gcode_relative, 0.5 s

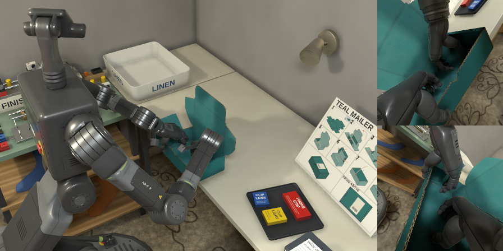R 454 -66 767, 1 1 -100, 23 97 1, 42, tips 17 18 123, 21 75 125, 4 75 125, -12 77 121, -27 79 109. L 402 39 794, 9 21 -97, -96 28 -3, 60, tips 16 -9 124, 21 -84 126, 4 -85 125, -12 -85 121, -27 -85 110. Base. Camera -191 -1135 1894, 39 69 -60, 86 -51 -2

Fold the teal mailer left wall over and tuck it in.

T1 G91 G1 X0.0 Y0.9 Z0.1 A0.0 B0.0 C0.0 S39.9
T1 M100 (thumb) 0.1 -4.4 0.2
T1 M100 (index) 0.1 1.4 1.1
T1 M100 (middle) 0.0 1.1 0.0
T2 G91 G1 X-10.0 Y15.3 Z-0.2 A-4.3 B3.5 C-19.5 S58.6
T2 M100 (little) 0.8 1.0 0.0
